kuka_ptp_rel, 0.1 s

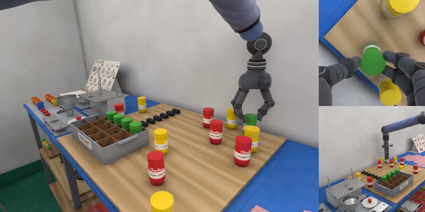R joints 106 15 -130 54 -69 33 -16, 1024 -228 99, 0 0 -100, -82 57 0, 37, tips 0 -31 176, 15 28 178, -15 29 178. Torso joints 621. Base. Camera 373 -635 388, 49 81 -32, 85 -53 -5

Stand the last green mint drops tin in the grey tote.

PTP_REL {A1 0.87, A2 0.82, A3 1.48, A4 3.54, A5 -0.38, A6 -1.56, A7 2.29}
GRIP(21.6)
SET_middle({middle_x 0.0, middle_y -1.4, middle_z -0.2})
